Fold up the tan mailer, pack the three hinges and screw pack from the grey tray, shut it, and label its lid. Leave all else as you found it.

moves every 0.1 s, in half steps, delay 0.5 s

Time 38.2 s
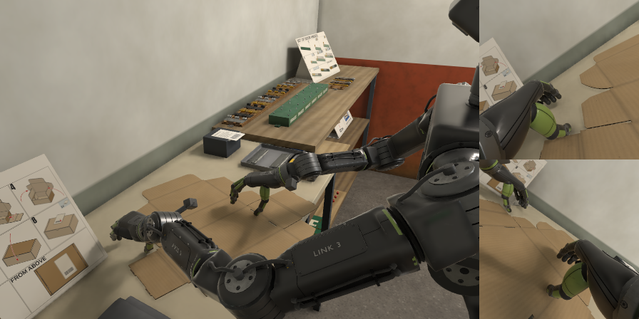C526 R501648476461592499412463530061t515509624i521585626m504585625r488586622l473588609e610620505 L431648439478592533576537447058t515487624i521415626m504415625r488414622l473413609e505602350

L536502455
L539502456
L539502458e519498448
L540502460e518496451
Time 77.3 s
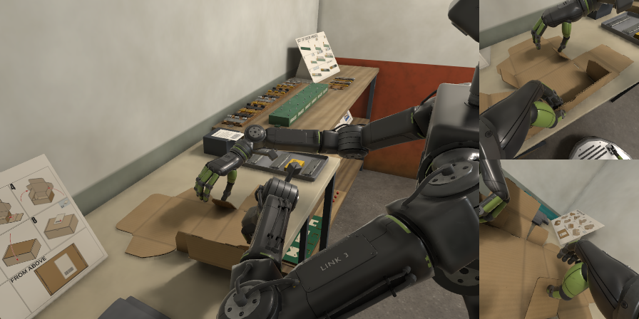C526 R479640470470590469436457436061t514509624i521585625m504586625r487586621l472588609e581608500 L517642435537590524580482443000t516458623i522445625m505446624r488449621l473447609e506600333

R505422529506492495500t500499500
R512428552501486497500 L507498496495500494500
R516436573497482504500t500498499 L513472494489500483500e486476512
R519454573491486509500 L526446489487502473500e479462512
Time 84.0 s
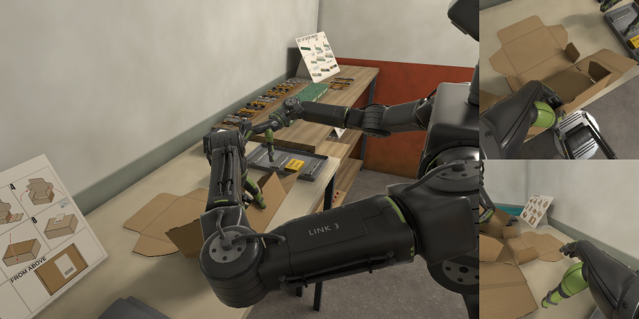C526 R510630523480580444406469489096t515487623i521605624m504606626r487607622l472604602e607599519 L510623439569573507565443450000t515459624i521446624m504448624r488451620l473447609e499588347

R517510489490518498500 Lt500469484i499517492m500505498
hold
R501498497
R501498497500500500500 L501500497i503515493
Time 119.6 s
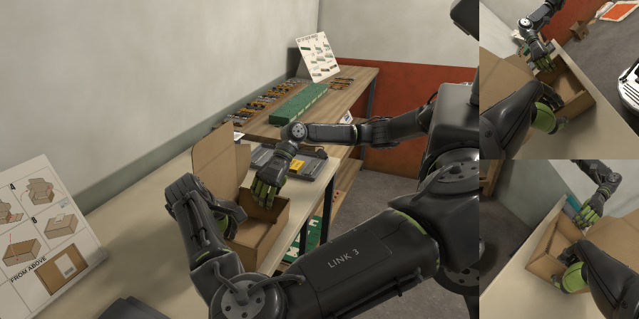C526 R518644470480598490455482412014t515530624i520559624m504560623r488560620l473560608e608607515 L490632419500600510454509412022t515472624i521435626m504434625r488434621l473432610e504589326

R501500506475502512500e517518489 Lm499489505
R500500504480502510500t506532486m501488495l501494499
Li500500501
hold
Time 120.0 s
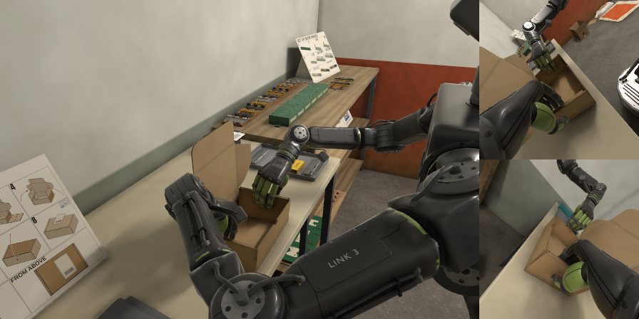C526 R519644471473593477457466416014t514531624i520560625m503561625r488562621l472563609e613611513 L490632419500600510454509412023t515472624i521435626m504434625r488434621l473432610e504589326

hold
hold
R497500495516502492500
R496500491534502483500
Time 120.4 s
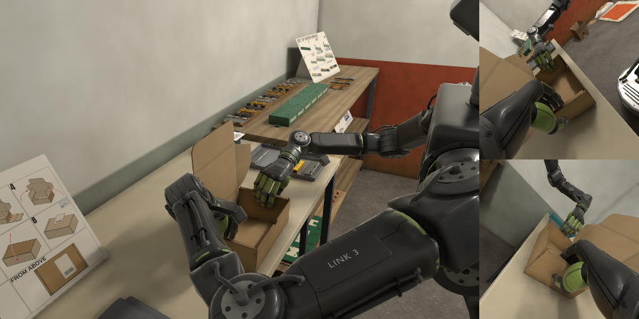C526 R519644471467587463460452422014t514532623i521561625m503562626r488564621l472566610e616614511 L490632419500600510454509412022t515472624i521435625m504434625r488434621l473432610e504589326

R495502489541502480500 Lm499488505
R495506489537502480500 Li500500499
R498506496515502490500
R501506502491502504500
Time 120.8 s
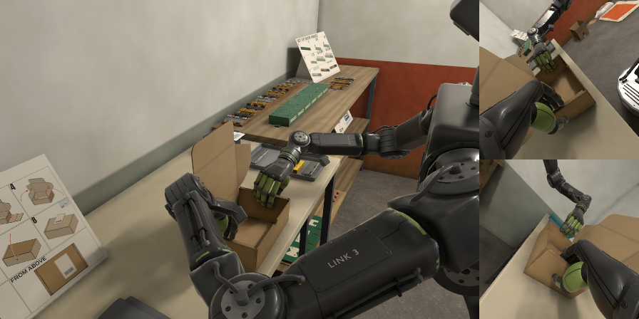C526 R519644471467587463460451422014t514532623i521561625m504562626r488564621l473567610e616614511 L490632419500600510454509412022t515472624i521435626m504434625r488434621l473432610e504589326

R503504505478502511500t505534485i500488496m501491497r500499500l499499500
R504504507477502512500
R503504505477502512500
R503502505477502512500m500490495r500497499l501496499 Lm499488504
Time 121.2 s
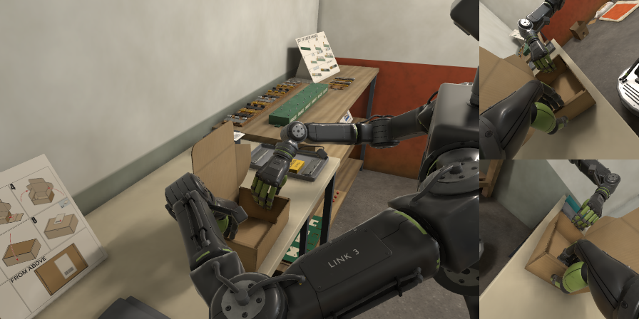C526 R518644470480598491455482412014t515530624i520559624m504559624r488560620l473559609e609607515 L490632419500600510454508412022t515472624i521435625m504434625r488434621l473432610e504589326

R503502505476502510500 Li500500501
R503500505477502512500
R502500504484502508500
Rt505531486m500488494r500494498
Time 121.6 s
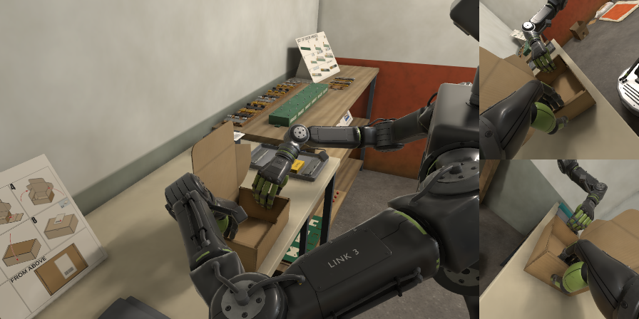C526 R519644471473593477457467416014t515531624i521560625m505561625r488562621l473562610e612609514 L490632419500600510454509412022t515472624i521435625m504435625r488434621l473432610e504589326

hold
Lm499489505
hold
Li500500499
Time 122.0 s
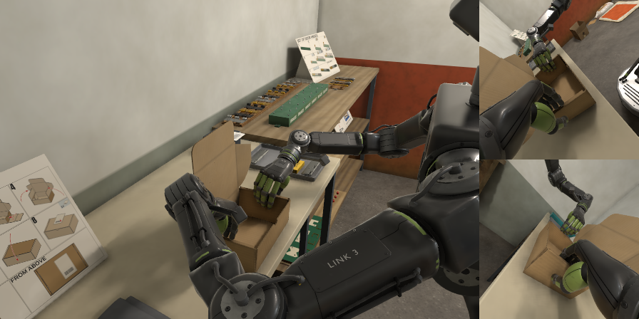C526 R519644471467587464460452422014t514532623i521561625m504562626r488564621l473566610e616613512 L490632419500600510454509412022t515472624i521435626m504434625r488434621l473432610e504589326

R498498501498504501500
R498500496514504493500
R496500491532502484500t506531487l501491498
R495504489541502480500 Li500500501
R495506489537502480500
R498506496515502490500e486484507
R502506504491502504500t505534486m501491497l500499500
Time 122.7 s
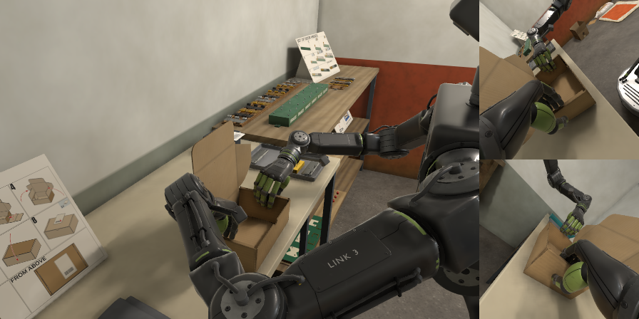C526 R519644471467587463460452422014t514532623i521561625m503562626r487564621l473566610e616614512 L490632419500600510454509412022t515472624i521435625m504434625r488434621l473432610e504589326

R504504507478502511500 Lm499489504
R504504507477502512500
R503504505477502512500
R503502505477502512500
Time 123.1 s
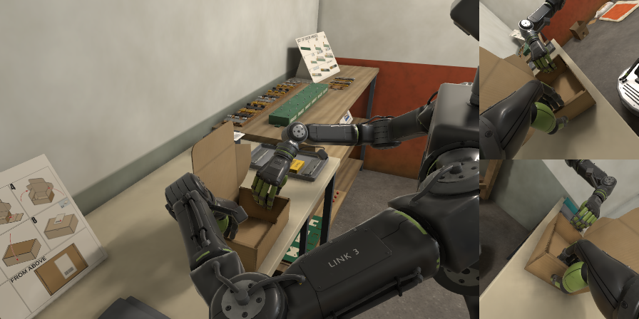C526 R518644470480597489455481413014t515530624i521559624m503559624r487560620l474559609e609607515 L490632419500600510454508412022t515472624i521435626m504435625r488434621l473432610e504589326

R503502505475502512500 Lm500489504
R501502506477502512500t505532486m501489495r501495498l500493498 Li500500499
R500500504484502508500
hold
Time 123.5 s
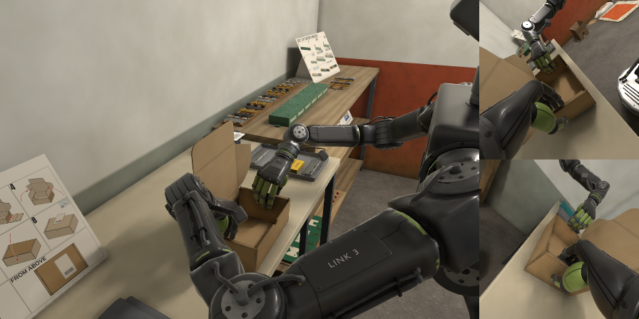C526 R519644471474594479456469415014t515531624i521559625m504560625r487561621l473561609e612608515 L490632419500600510454509412022t515472624i521435626m504435625r488434621l473432610e504589326

hold
R497500495514504493500 Li500500501m499490505
R496502491534504483500
R496504487540502478500
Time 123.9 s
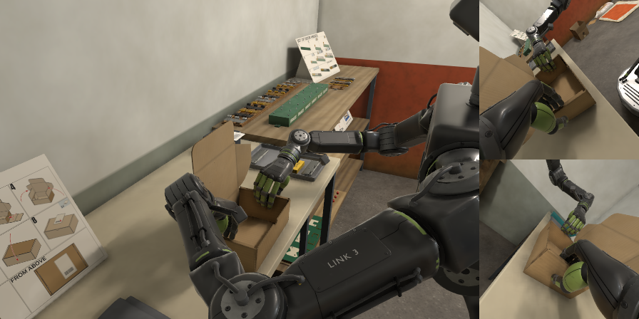C526 R519644471468588466459455421014t514531624i521560625m504561626r487563621l473565610e616613512 L490632419500600510454509412022t515472624i521435626m504434625r488434621l473432610e504589326

R496506488537502480500
R497506495515504490500
R501506502490502503500
R504506504478502511500t504533486i499491497m500492497r500499500l501498500
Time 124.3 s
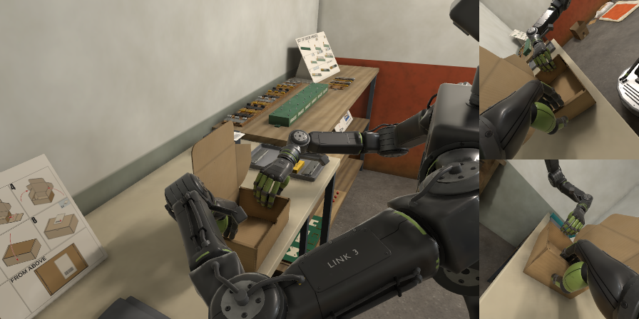C526 R519644471469589468459457420013t515532624i521560625m504561626r488563621l473565610e615612513 L490632419500600510454509412022t515472624i521435625m504434625r488434621l473432610e504589326

R504504504477502512500
R503504505476502510500e524514495 Lm499489504
R503504505476502510500
R503502505475502512500
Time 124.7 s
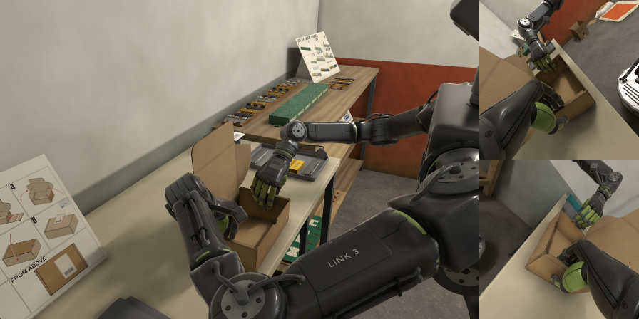C526 R518644470480598491455483412012t516531624i521558624m504558624r488559620l473558608e608606516 L490632419500600510454509412022t515472624i521435626m504435625r488434621l473432610e504589326

R503502505477502512500
R500502504484502508500i499489496m501490495r500495498l501492498
Li500500499
Rt505530487
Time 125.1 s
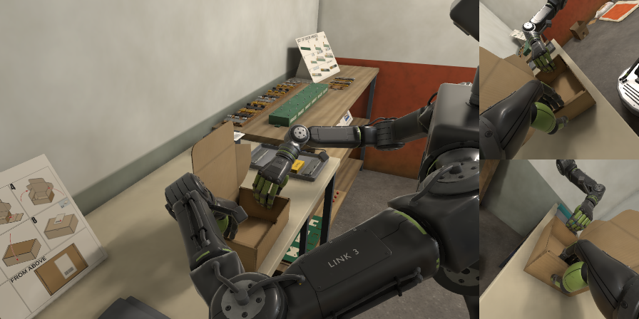C526 R519644471472593475457465417013t515531624i521559625m504559625r488561621l473562610e613609515 L490632419500600510454509412022t515472624i521435626m504435625r488434621l473432610e504589326

hold
hold
R497500495514504493500
R495502489534504483500
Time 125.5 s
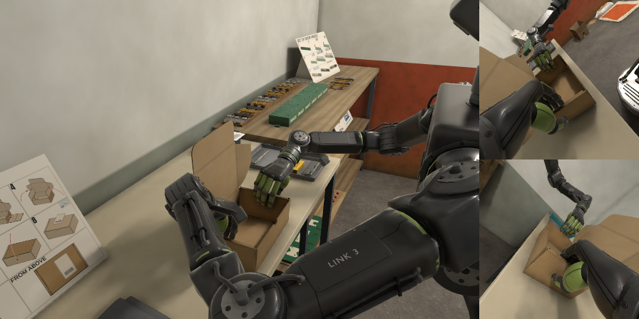C526 R519644471467587464460452422013t514532624i521559625m504560626r488563621l473565610e616612513 L490632419500600510454509412022t515472624i521435626m504434625r488434621l473432610e504589326

R494504487540502478500 Li500500501
R495506489537502480500
R497506495515504490500
R503504501490504503500
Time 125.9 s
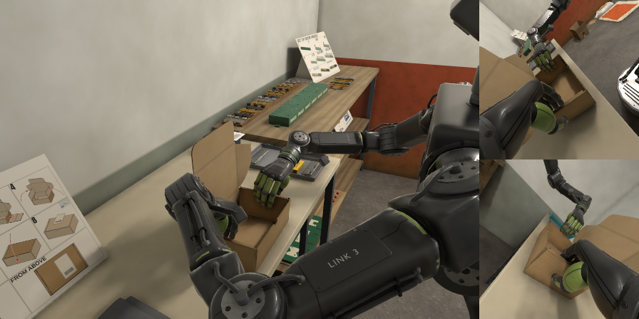C526 R519644471468588464460453421013t514532623i521560625m504561626r487563621l473566610e616612513 L490632419500600510454509412022t515472624i521435625m504434625r488434621l473432610e504589326

R504504504478502511500t504532486
R503504505477502512500 Lm500489505
R503504505477502512500 Li500500499
R503502505475502512500
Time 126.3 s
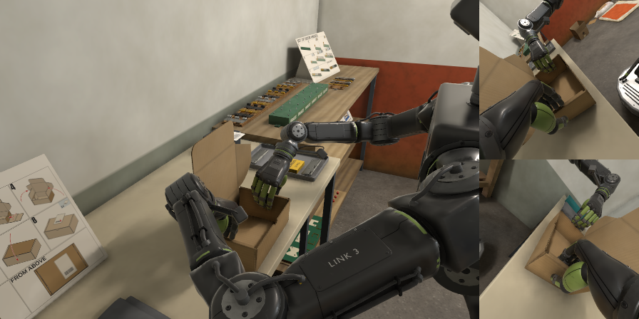C526 R518644471480598491455482412012t516531624i520558624m504558623r487559620l474558609e609605516 L490632419500600510454508412022t515472624i521435626m504435625r488434621l473432610e504589326

R503502505475502512500
R502500504477502512500
R499500503484502508500t504530487i500490496r501495498l500492498
hold
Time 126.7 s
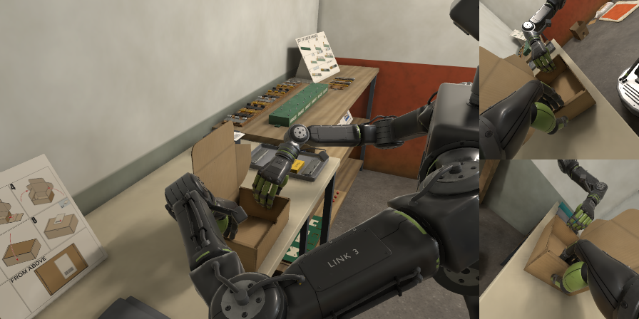C526 R519644471473594477457467416012t515531624i520558625m504559624r487561620l474562609e612607515 L490632419500600510454509412022t515472624i521435626m504434625r488434621l473432610e504589326

Lm499489504
hold
hold
R497500495513504491500
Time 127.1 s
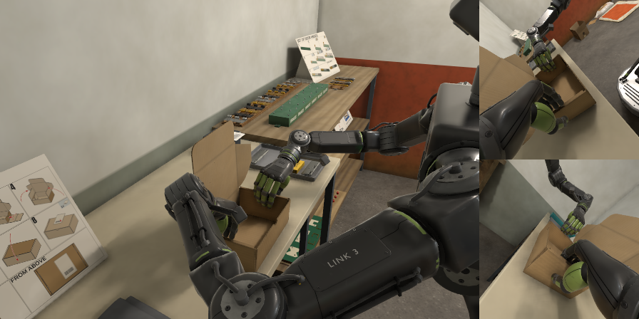C526 R519644471467587464460452422011t515533623i520558625m504560625r487562621l473566610e616612513 L490632419500600510454509412022t515472624i521435625m504434625r488434621l473432610e504589326

R495500489533504481500t504529488m500491496l500490497e477460525 Li500500501
R496502487541504480500
R496506487538502481500
R497504495515502490500i500492497 Lm499489505
R500504500490502503500t504531487
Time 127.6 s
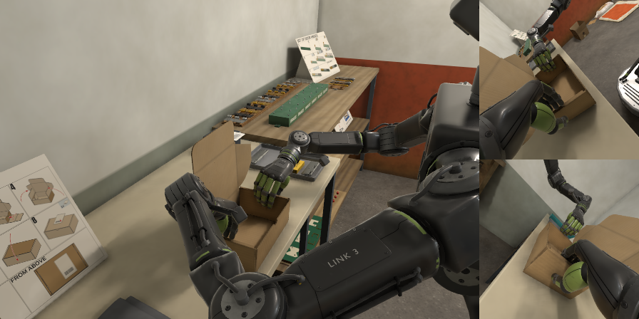C526 R519644471468588464460453421011t515533623i521558625m504560625r488562621l473566610e616612513 L490632419500600510454509412022t515472624i521435625m504434625r488434621l473432610e504589326

R504504503478502511500i499493498m501494498
R504502504477502512500 Li500500499
R502502504477502512500
R502502504475502512500l500495499
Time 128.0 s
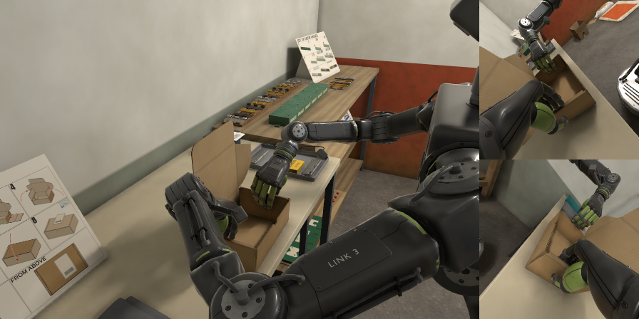C526 R518644471480598491455483412010t515532624i521557624m504557623r488559620l473558608e609604517 L490632419500600510454508412022t515472624i521435626m504435625r488434621l473432610e504589326

R502500504475502512500t504530487i500492497
R502500504477502512500
R499500503484504508500 Li500500501
Rt504529488
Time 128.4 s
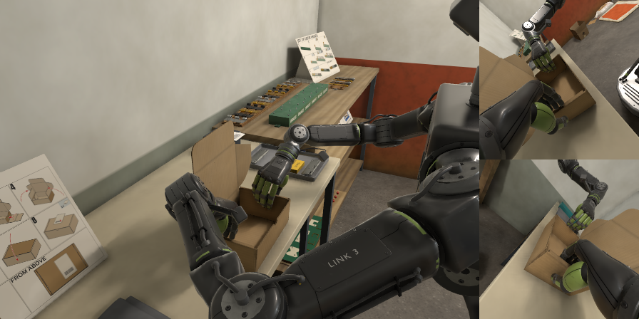C526 R519644471473594478457468416011t515532624i520558624m504558624r488560620l473562609e612606516 L490632419500600510454509412022t515472624i521435625m504435625r488434621l473432610e504589326

Rt504528488
Rm500492496
hold
Ri500493497
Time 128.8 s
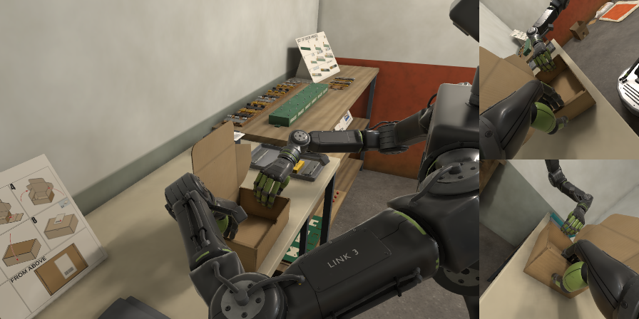C526 R519644471467588464460453421010t515533623i521558625m505559625r488562621l473565610e616611514 L490632419500600510454509412022t515472624i521435625m504435625r488434621l473432610e504589326

R499498498498504501500
R497498495509504496500l501490497 Li500500499
R496500491522504489500 Lm500488505
R495500489529502486500
R497502490526502485500l500493498e476470514
R497502495507504496500 Lm499488505
R502502499487502506500 Li500500501
